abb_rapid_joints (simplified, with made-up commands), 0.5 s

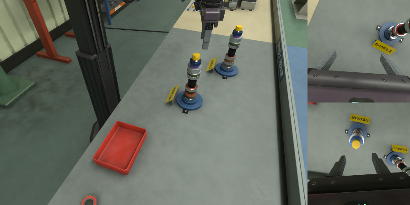R joints 88 16 -95 86 -84 -2 137, 483 -27 1121, 0 0 -100, -39 92 0, 64. L joints -18 -2 10 122 46 -83 -27, 380 365 1020, 30 17 -94, 50 -87 0, 110. Torso joints 946. Base. Camera 648 -691 1477, -35 61 -71, 88 48 -1
T_ROB_R: MoveAbsJ [88.4,15.9,-95.4,86.0,-83.9,-1.5,137.2], v10, fine, tool0;
T_ROB_R: g_MoveTo 64.2;
T_ROB_L: MoveAbsJ [-18.0,-1.5,9.7,122.0,46.5,-82.6,-26.6], v10, fine, tool0;
T_ROB_L: g_MoveTo 110.0;
Set_torso [945.6];
Set_base [0.0,0.0,0.0];

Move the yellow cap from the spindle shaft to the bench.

T_ROB_R: MoveAbsJ [89.3,17.1,-99.6,88.8,-80.1,-0.8,138.8], v40, fine, tool0;
T_ROB_R: g_MoveTo 47.2;
T_ROB_L: MoveAbsJ [-18.1,-1.3,9.6,122.1,46.6,-82.8,-26.5], v10, fine, tool0;
Set_torso [944.7];
Set_base [-0.1,0.0,0.0];
